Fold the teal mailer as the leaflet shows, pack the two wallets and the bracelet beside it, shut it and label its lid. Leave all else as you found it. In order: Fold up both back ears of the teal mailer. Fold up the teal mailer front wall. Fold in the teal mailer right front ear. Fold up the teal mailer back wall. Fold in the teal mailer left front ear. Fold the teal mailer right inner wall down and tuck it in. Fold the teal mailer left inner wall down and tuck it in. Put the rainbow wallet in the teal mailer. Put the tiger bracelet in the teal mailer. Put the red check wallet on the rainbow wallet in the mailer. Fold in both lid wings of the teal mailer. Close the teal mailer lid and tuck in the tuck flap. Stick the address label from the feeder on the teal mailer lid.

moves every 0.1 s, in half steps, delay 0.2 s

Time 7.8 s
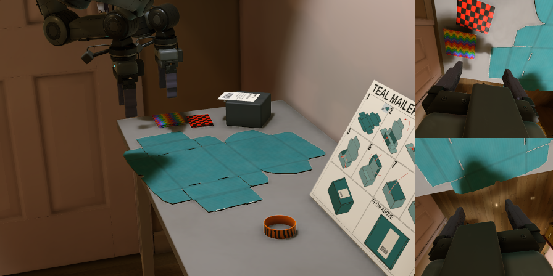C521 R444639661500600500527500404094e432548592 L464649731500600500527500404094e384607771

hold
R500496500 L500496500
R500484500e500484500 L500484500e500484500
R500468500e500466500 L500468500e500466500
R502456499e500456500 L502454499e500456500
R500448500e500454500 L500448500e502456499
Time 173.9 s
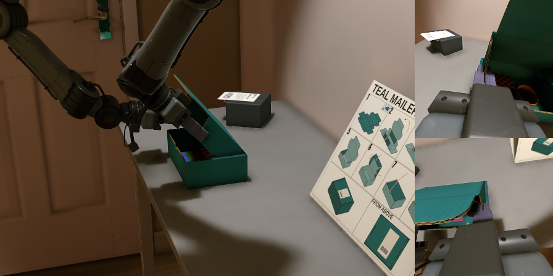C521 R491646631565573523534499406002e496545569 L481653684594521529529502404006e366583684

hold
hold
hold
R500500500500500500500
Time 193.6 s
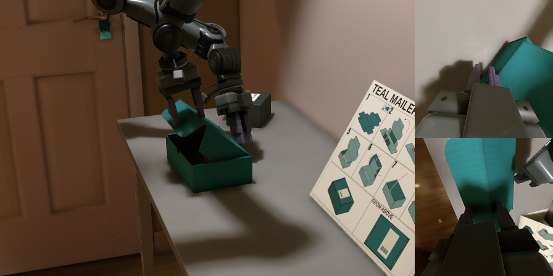C521 R484642646520598507592479532054e501535584 L516664663520590462433484427020e434571704

R521508506508500479500
R514508506506500486500
R512512505502502493500
R500520500505500484500
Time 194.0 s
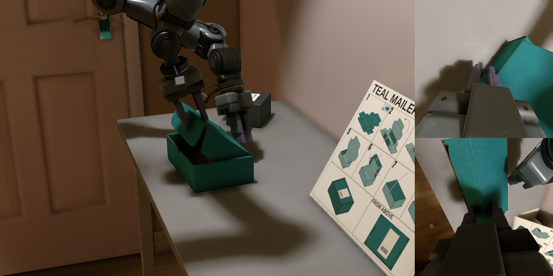C521 R487644647530595511590468531039e501536585 L517664663521590462433484427020e434571704

R491528499509500474500
R491520499507500481500
R498506501504500492497
R503500501501502497509
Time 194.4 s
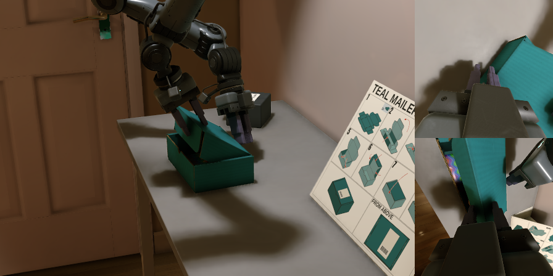C521 R486648646541590514585456529039e499540586 L516664663520590462433484427019e434571704

hold
hold
hold
hold
hold
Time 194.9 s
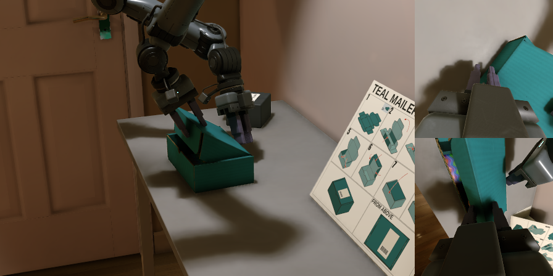C521 R486648646542590514585456529039e499540586 L516664663520590462433484427020e434571704

R498510501503500491500
R494520500507500481500
R491528499509500474490
R493528498509500474509
R496524499507500477490
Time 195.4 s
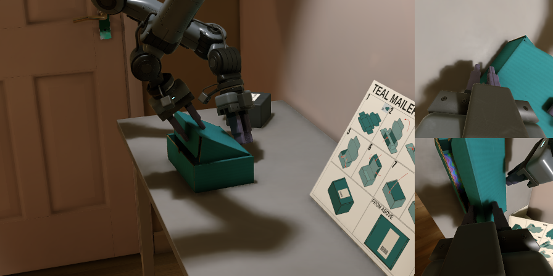C521 R485651646552584518579445527038e496543589 L516664663520590462433484427020e434571704

R496520499503500484516
R496512499497500509500
R491506497490500535500e515486468
R491502497485502545500e515492447
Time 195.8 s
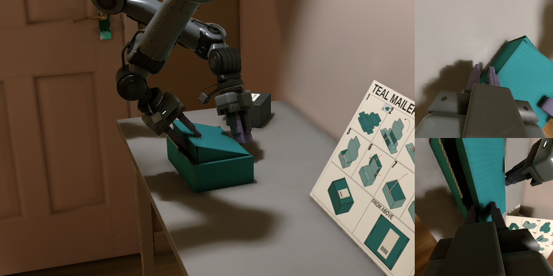C521 R483655645558579520575439526036e494546593 L516664663520590462433484427020e434571704

R484504495484500549500e507502448
R488508495487500544500
R491510497489500537500
R491520497490500528500
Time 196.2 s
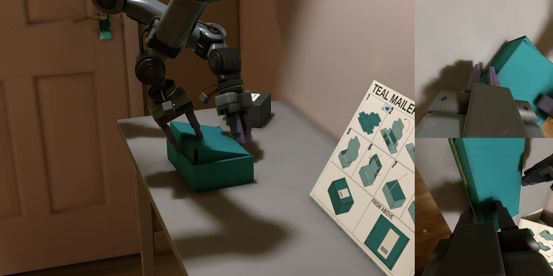C521 R481656645529595510590469531055e496545584 L516664663520590462433484427020e434571704

R491524497493500519500
R493526498
R495524497
R496522499
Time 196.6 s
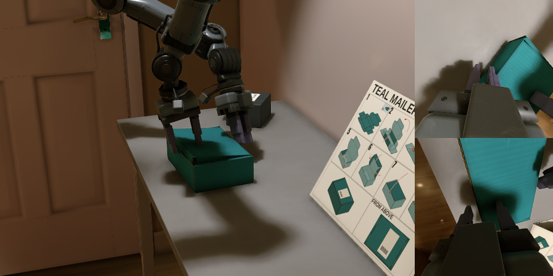C521 R480660644515599505593484532055e495546585 L516664663520590462433484427020e434571704

R497518499
hold
hold
hold
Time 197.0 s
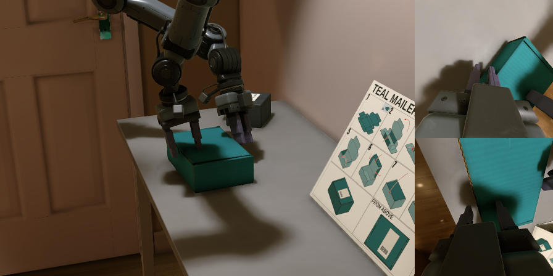C521 R480661644516599506593483532054e495547585 L516664663520590462433484427020e434571703

hold
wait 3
L496476508501502497500
L494454521504504492504
L486460550510508480500
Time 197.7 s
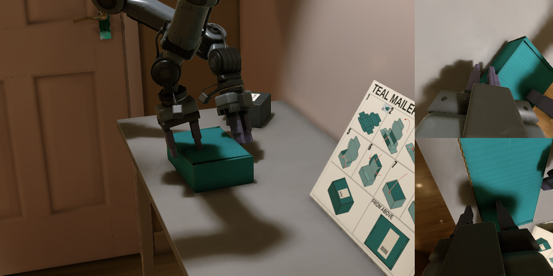C521 R480661644516598506593483532055e495547585 L516662663521590462433485427020e432571705

L479476574515512468500
L470484591519514460500
L470484599522516455500
L470486604524518455500
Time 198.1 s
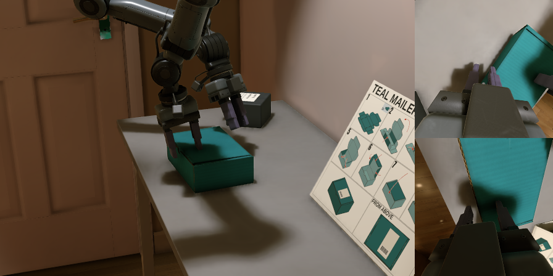C521 R480661644516598506593483532054e495547585 L513655678537588470427508432024e415576720

L470486604523520453500
L470484604523518453500
L470486604523518453500
L472486603523518453500
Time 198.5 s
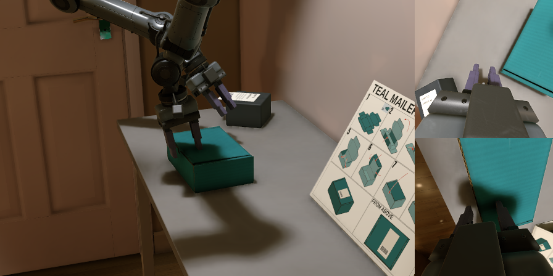C521 R480661644517598506593483532055e495547585 L506652700562575477427544448024e394573738

L472486605523516453500
L470486604524516455500
L470486604524518455500
L472486605523518453500
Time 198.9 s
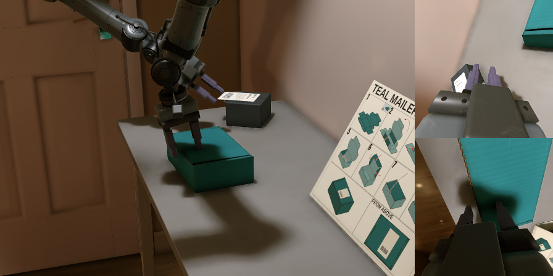C521 R480661644517598506593483532055e495547585 L500649723582554479442575468024e382567747

L473486603521518454500
L471486601521518454500
L475484600522516455500
L487484579520514462500
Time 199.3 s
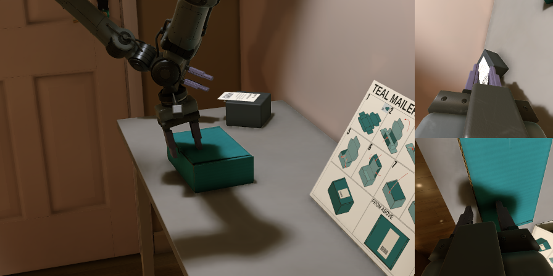C521 R480661644517598506593482532055e495547585 L493646746593527474469595489024e381565748

L503484556514512471500
L519486526507508481500
L528486504504502492500
L520492496
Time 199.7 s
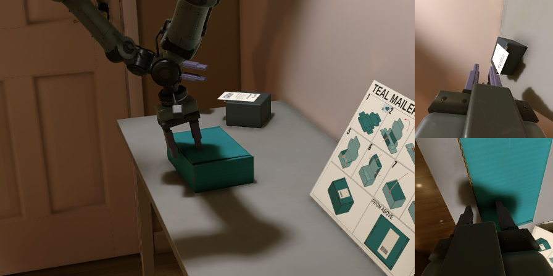C521 R480661644517598506593483532054e495547585 L493642759594509468491600502024e393569744

L506498500500500500500
hold
hold
hold
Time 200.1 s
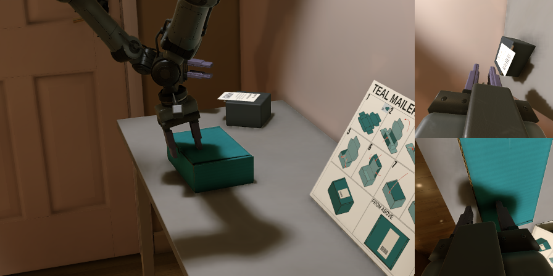C521 R480661644516598506593483532054e495547585 L496641758594508468492600503024e395569744

L498504501
Re501510504 L498512501e498512501
Re506514500 L500520500e495522504
Re508520498 L498528501e495530504
Re507522496 L498532501e498532501
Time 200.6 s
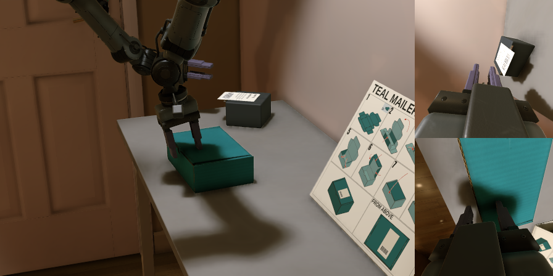C521 R480661644517598506593482532054e496548585 L496643758594508468492600502024e394571744

Re507524496 L498536501e500536500
Re507526496 L500536500e500538500
Re507524496 L500536500e498538501
Re508522498 L498534501e498534501
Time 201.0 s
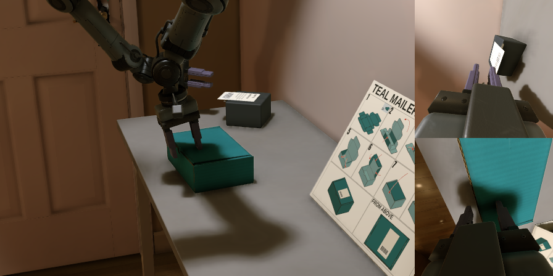C521 R480661644517598506593482532055e498553583 L496651758594508468492600502024e394579744

Re506520498 L498530501e500530500
Re504518499 L500524500e500524500
L498516501e500516500
L498508501e500508500
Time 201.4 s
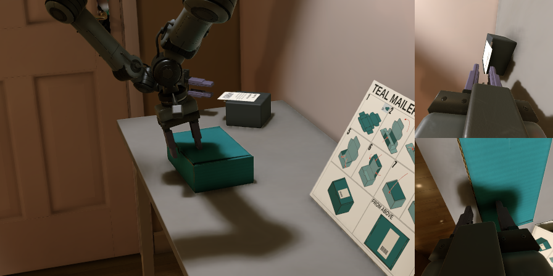C521 R480661644517598506593482531055e500556583 L496658758594508468492600502024e394586744

hold
hold
hold
L517504488
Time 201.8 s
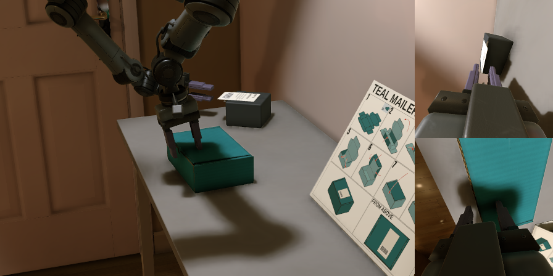C521 R480661644516598506593483531054e500556582 L496659758594508468492600502024e394586744

L536506476
L543506476
L534504487501498502500
L524502490
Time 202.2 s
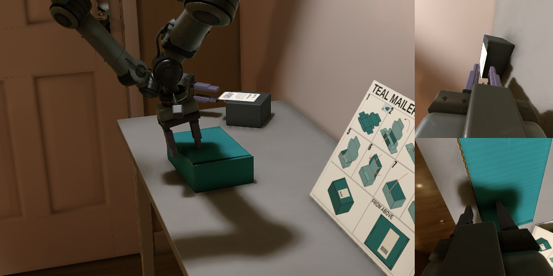C521 R480661644516598506593483531054e500556582 L502660754594508468492600502024e400588741

L515502493
L508502498
hold
hold
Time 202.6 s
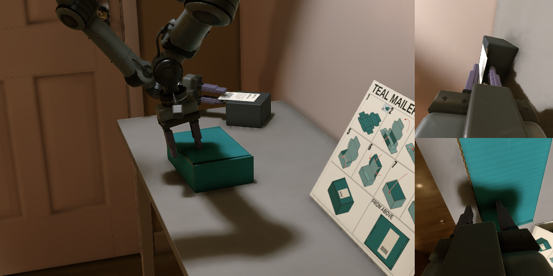C521 R480661644516598506593483531055e500556582 L506660753594509468491600502024e403588740

L498500501502500499493
hold
L498502501500500500500
hold
L499500503500500500493
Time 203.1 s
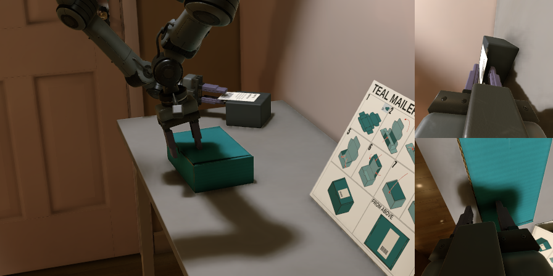C521 R480661644516598506593483531055e500556582 L506660753594509468492600503019e403588740

hold
L498500501500500500497
hold
L500500500500500500497
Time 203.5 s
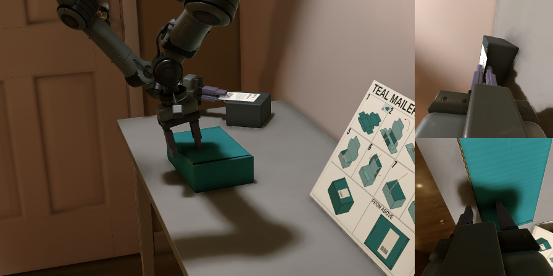C521 R480661644516598506593483531055e500556582 L506660753594509468492600503004e403588740

L498494501
L496488501
L487466504
L476444510
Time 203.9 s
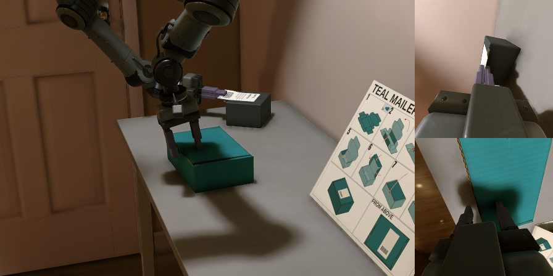C521 R480661644516598506593483531054e500556582 L506659753594508468492600503000e400587741

L462430514
L466426511
L476450505
L492482500
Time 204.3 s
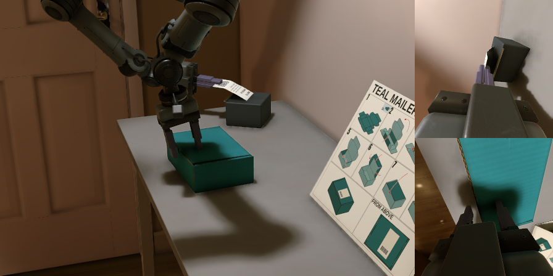C521 R480661644516598506593483531055e500556582 L501646755595509469492600503000e384579753

hold
hold
hold
hold
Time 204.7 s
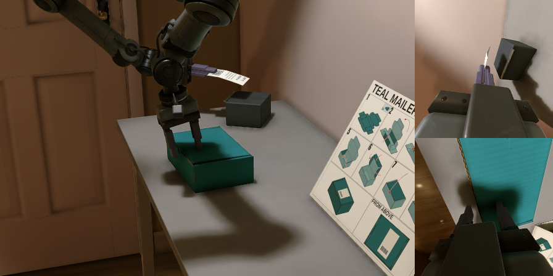C521 R480661644516598506593483531054e500556582 L499642755594509468492600503000e382578754

hold
L499502503
hold
hold
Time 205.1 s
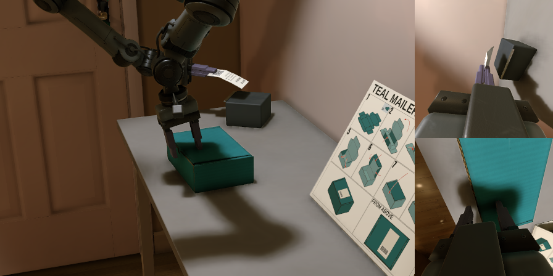C521 R480661644516598506593483531055e500556582 L499642755594509468492600503000e382578754

L498500501
hold
R495506497 L496500487500498500500
R497490499 L494498460501494502500
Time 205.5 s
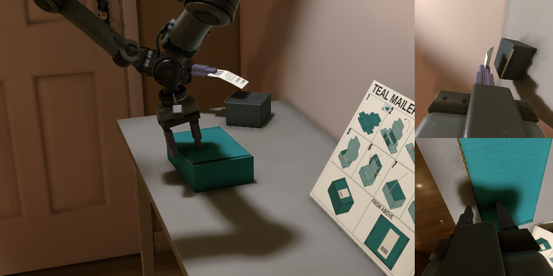C521 R480661644516598506593483531055e500556582 L499642755594509468492600503000e382578754

R501474497499500503460 L490498434499488503500
R510462497500502500460 L489500419499486503500
R521462493502502499460 L489498411501484502500
R533468492501504497500 L490496409501484502500
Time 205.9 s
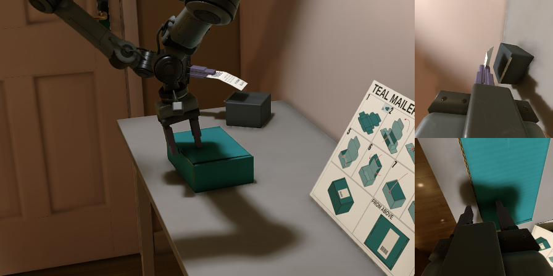C521 R480657644516599505594484531054e501554581 L498642745596510474490600502000e376579752

R539474490503506495460 L488498409500484500500
R543480491505508494472 L489498411500484500500
R548482487505508494500 L488498409501484502500
R550484486503506495500e509476474 L489498411499486503500
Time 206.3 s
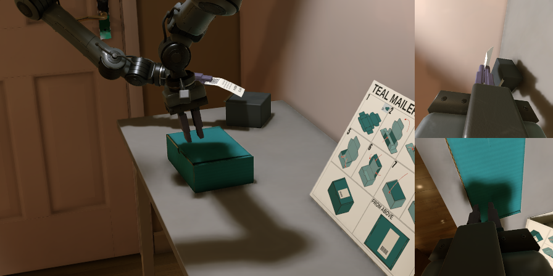C521 R488651642518598507594481527014e503549576 L495641726598511486489599501000e370584745

R539488490503506495500 L491498432498488501500
R520494496 L496500468500494500500
hold
hold
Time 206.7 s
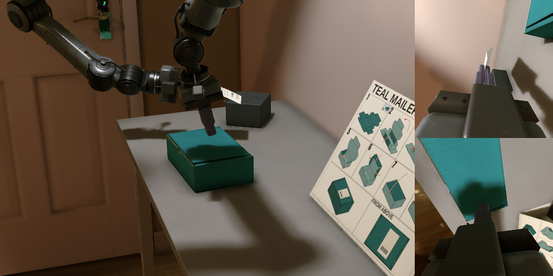C521 R497648640522597508595477522000e504546572 L493641709599512496488599499000e367589737

hold
hold
L500500500
hold
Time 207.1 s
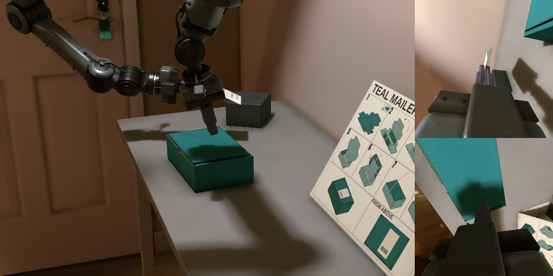C521 R497647640522597508595477522000e504546572 L493641709599512496488599500000e367589737

hold
hold
hold
R521494493501502497500 L496500461501494502500
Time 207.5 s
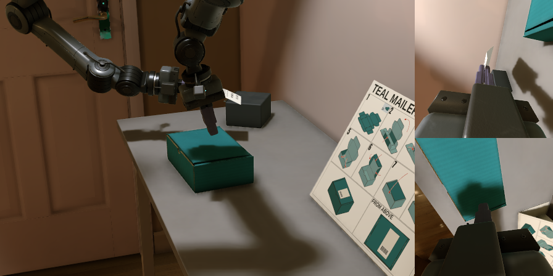C521 R497647640522597508595477522000e504546572 L493641709599512496488599500000e367589737

R543486489503506495500 L491502423501486502500
R551484482505508494500 L488504401499484503500
R544486488505506494500 L488504407501484502500
R536488493503504495500 L490506413501484502500e505532415
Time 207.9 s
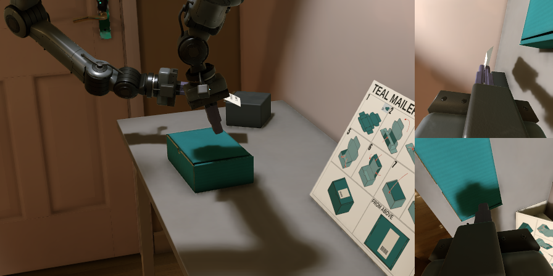C521 R503646638525597508595474519000e505544568 L492641698599514502486599499000e366594726

R525490494501504497500 L489508411501484502500e507530410
R513496496 L490506409501484502500e507524401
L488506409499484503500e509518396
L489506411499484503500
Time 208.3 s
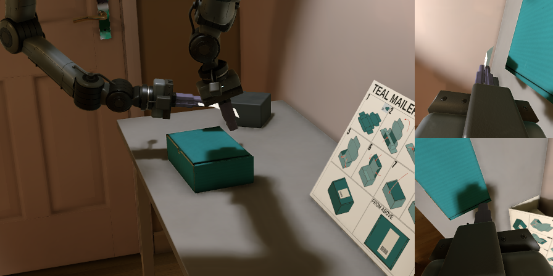C521 R510643637527596509595471516000e505542565 L490642679598515514485599498000e368601706

R501500502 L489508411501484502500
L490506415501484502500
L491506423501486502500
L492504440500490500500
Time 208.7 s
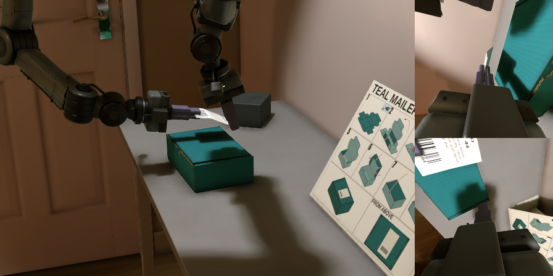C521 R510643637527596509595471516000e505542565 L488644659595517526484599496000e371602683

L493504456500494500500
L495504478
hold
L500500500
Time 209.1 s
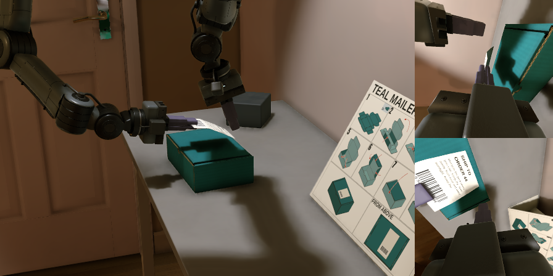C521 R510643637527596509595471516000e505542565 L486644647593517532484599495000e373600671

hold
hold
hold
Le508504506
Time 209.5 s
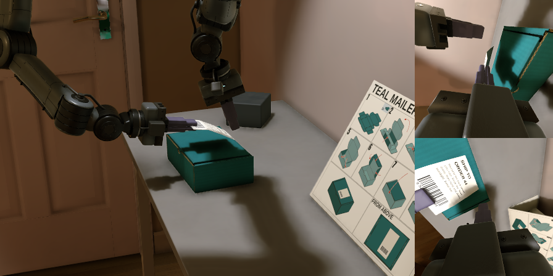C521 R510643637527596509595471516000e505542565 L486644647593517532484599495000e373600671

Le520508517
Le528510523
L501500502500498500500e532510523
R497502505 L501506502e534508521
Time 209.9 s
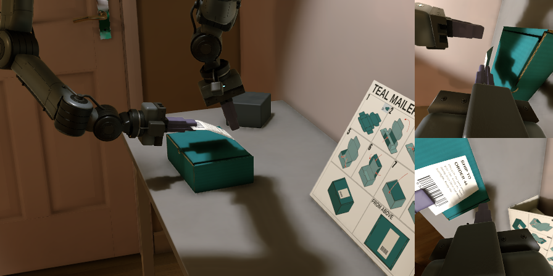C521 R510643637527596509595471516000e505542565 L486645647593517532484599495000e377601674

R489510524499500504500 L500520500e530504509
R481522546497500511500 L501530502e520498496
R476530556494500514500 L501534502
R474536556493500517500 L498532501
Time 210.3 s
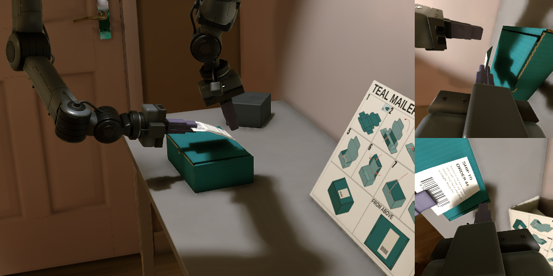C521 R508645640525596509595474516000e505544571 L486647647593517533484599495000e383602676

R478540549494502521500 L497528497
R484542534494502521500e488520556 L495524497
R492540515493500519500 L497516497
R497536503495498516500 L497512499
